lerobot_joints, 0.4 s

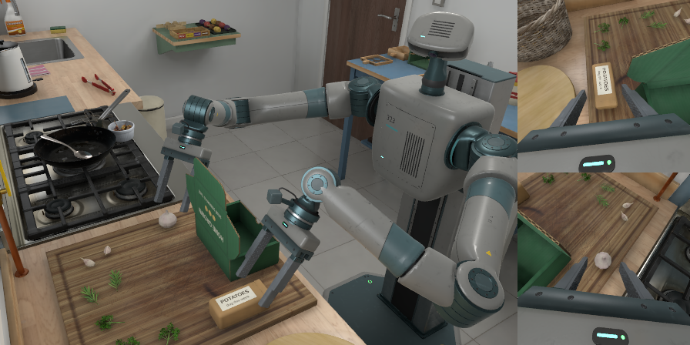R joints 75 36 -56 93 -113 83 18, 774 -186 986, 48 28 -83, 50 -87 0, 77. L joints 76 35 -60 108 -130 97 59, 733 189 988, 60 0 -80, 0 -100 0, 86. Torso joints 624. Base. Camera 1078 783 1686, -44 -74 -52, -86 50 1
{"right_j1.pos": 75.4, "right_j2.pos": 36.5, "right_j3.pos": -55.8, "right_j4.pos": 92.8, "right_j5.pos": -112.8, "right_j6.pos": 83.4, "right_j7.pos": 18.4, "right_grip.pos": 60, "left_j1.pos": 75.8, "left_j2.pos": 35.3, "left_j3.pos": -60.1, "left_j4.pos": 108.0, "left_j5.pos": -129.7, "left_j6.pos": 97.0, "left_j7.pos": 59.1, "left_grip.pos": 67, "t1.pos": 623.7, "forward.pos": 0.0, "left.pos": 0.0, "turn_left.pos": 0.0}

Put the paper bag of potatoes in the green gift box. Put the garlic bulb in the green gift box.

{"right_j1.pos": 73.1, "right_j2.pos": 34.2, "right_j3.pos": -57.2, "right_j4.pos": 89.2, "right_j5.pos": -115.7, "right_j6.pos": 79.6, "right_j7.pos": 17.1, "right_grip.pos": 60, "left_j1.pos": 73.2, "left_j2.pos": 34.6, "left_j3.pos": -61.5, "left_j4.pos": 104.2, "left_j5.pos": -132.8, "left_j6.pos": 92.5, "left_j7.pos": 57.4, "left_grip.pos": 67, "t1.pos": 623.8, "forward.pos": 0.0, "left.pos": 0.1, "turn_left.pos": 0.0}
